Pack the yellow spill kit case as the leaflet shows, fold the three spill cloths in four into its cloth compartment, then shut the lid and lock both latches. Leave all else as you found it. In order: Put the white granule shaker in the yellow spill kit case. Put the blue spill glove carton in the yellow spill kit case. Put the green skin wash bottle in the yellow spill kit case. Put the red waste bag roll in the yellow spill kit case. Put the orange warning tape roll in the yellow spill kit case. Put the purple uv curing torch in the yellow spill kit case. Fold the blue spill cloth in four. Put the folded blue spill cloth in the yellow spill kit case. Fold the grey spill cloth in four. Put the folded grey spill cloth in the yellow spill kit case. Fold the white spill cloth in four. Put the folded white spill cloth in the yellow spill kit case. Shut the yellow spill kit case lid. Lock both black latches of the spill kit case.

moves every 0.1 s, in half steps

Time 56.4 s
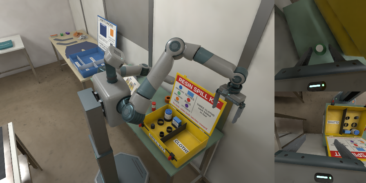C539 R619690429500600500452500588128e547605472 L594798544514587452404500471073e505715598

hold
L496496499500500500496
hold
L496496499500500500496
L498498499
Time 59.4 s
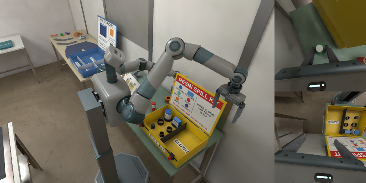C539 R619690429500600500452500588128e547605472 L591780554514587452404500472047e500705607

L480428546
L472426550
L463424559
L454420567
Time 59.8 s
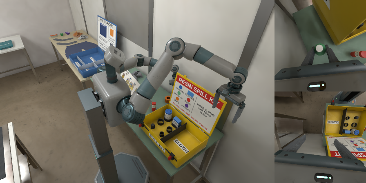C539 R619690429500600500452500588128e547605472 L586768562514587452404500472047e495698613

L445422572
L436424569
L420436542500496500500
L407448512500494500500
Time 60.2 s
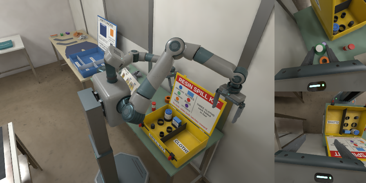C539 R619690429500600500452500588128e547605472 L576757572515587452404501471047e484692622

L398464477500490500500
L396478453499490502500e426482538
L396486439499488502500e432482531
L396490432499488502500
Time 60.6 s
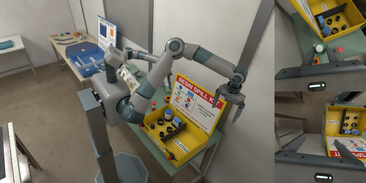C539 R619690429500600500452500588128e547605472 L559753566518587454407501464047e470688629

L401492426497488501500
L410494418497490501500
L429498406
L451500392500496500500
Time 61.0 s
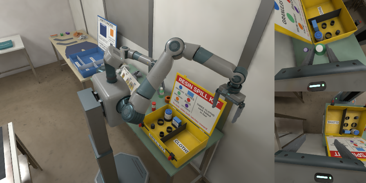C539 R618690429500600500452500588128e547605472 L545753552521587454409500459047e462687632

L473504383
L487506377e576500471
L494508375
L494510377
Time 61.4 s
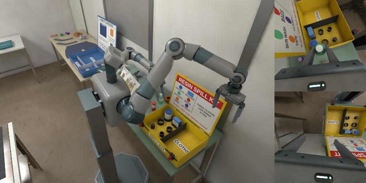C539 R619690429500600500452500588128e547606472 L543754533521587455409501459047e473687628

L494518382
L494532390
L493548415
L496562444
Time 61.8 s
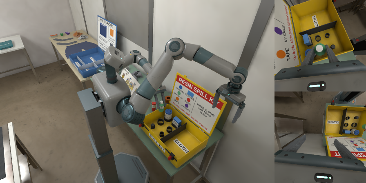C539 R619690429500600500452500588128e547606472 L543760516521587455409500459047e487692620

L497572472e514554484
L498576489e505550487
L496578499
L496576499
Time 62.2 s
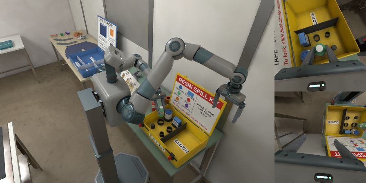C539 R619690429500600500452500588128e547605472 L543773514521587455409500459047e489700618

L496572499
L498562499
L500546500
L498532499500500500500
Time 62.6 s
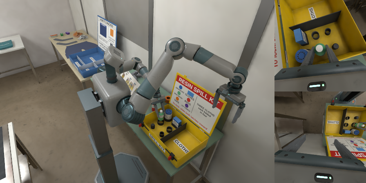C539 R619690429500600500452500588128e547605472 L543783514521587455409500459047e487708616

hold
L496506499
hold
hold
hold
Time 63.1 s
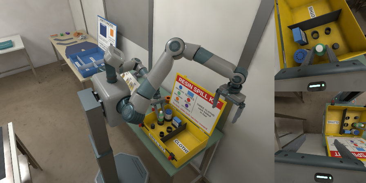C539 R619690429500600500452500588128e547605472 L543785514521587455409500459047e487710616

L500498500
L500502500
L501506498
L501512496
L501516498
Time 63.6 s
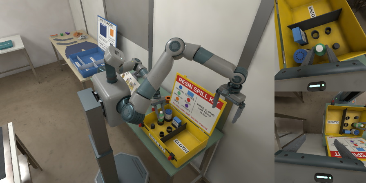C539 R619690429500600500452500588128e547605472 L543786514521587454409500459047e487711616

L501520498e504506495
L498520499
L498520499
L498520499
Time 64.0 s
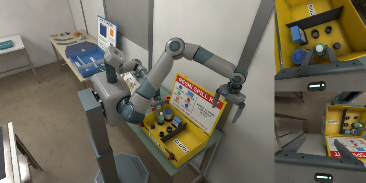C539 R619690429500600500452500588128e547605472 L543789513521587454409500459047e487712615

L498522499
L498520499
L498520499
L498518499
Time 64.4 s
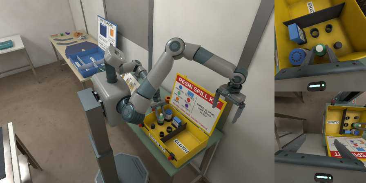C539 R619690429500600500452500588128e547605472 L543793513521587454409500459047e487714614

L498518499
L498514499
L498510499
hold
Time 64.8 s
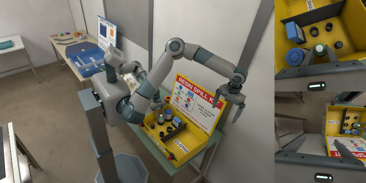C539 R619690429500600500452500588128e547605472 L543796513521587454409500459047e486716614

hold
hold
L496500499500500500515
hold
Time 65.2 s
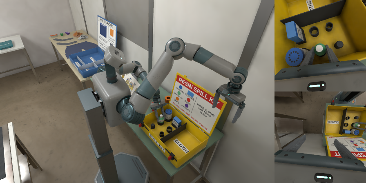C539 R619690429500600500452500588128e547605472 L543796513521587454409500459060e486717614

hold
L498498499
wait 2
L497492501
L496484505
L494470511
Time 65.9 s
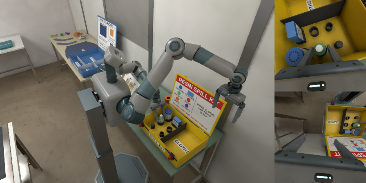C539 R619690429500600500452500588128e547605472 L543796514521587454409500459062e486716614

L492456516
L488442521
L485432524500500500506e489446526
L486424529502500501500
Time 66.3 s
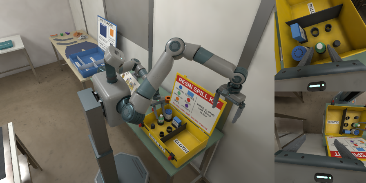C539 R619690429500600500452500588128e547605472 L542788517521587455409500459066e484711618

L484420533506500502500
L481418542514500507500
L477416554526500511500
L474418563533500516500
